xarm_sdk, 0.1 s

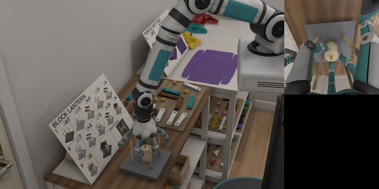R 510 287 87, 0 0 -100, -34 94 0, 48, tips 0 -33 146, 100 -33 139, 19 26 146, -19 26 147, -103 -33 137. Base. Camera 230 1394 1074, 21 -82 -54, -98 -22 -5
arm.set_servo_cartesian([510.2, 286.6, 86.9, -179.9, -0.1, -160.3])
arm.set_gripper_position(260)
arm.move_thumb(0.0, -32.7, 146.3)
arm.move_index(100.4, -32.7, 138.6)
arm.move_middle(18.9, 25.9, 146.3)
arm.move_ring(-18.9, 25.6, 146.6)
arm.move_little(-102.8, -33.5, 137.4)
base.move(0.0, 0.0, 0.0)

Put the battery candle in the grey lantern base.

arm.set_servo_cartesian([510.0, 287.3, 97.6, -179.9, -0.1, -160.3])
arm.set_gripper_position(270)
arm.move_thumb(0.0, -33.1, 146.2)
arm.move_index(113.4, -36.7, 128.5)
arm.move_middle(19.4, 26.9, 146.3)
arm.move_ring(-19.9, 26.9, 146.6)
arm.move_little(-111.8, -36.5, 130.4)
base.move(-0.1, 0.0, 0.0)
